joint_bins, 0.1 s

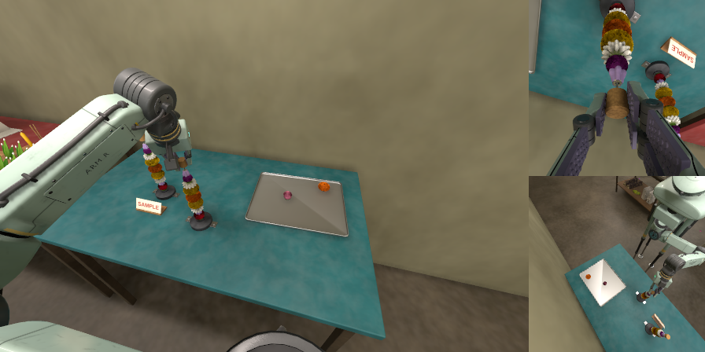R joints -93 100 63 111 -88 -89 -44, 667 302 277, 45 20 -87, -41 91 0, 21. Torso joints 618. Base. Head 8 39. Camera 241 12 598, 77 10 -63, 13 -99 0

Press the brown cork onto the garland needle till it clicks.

128 128 128 128 128 128 128 96 128 128 128 128 128 128
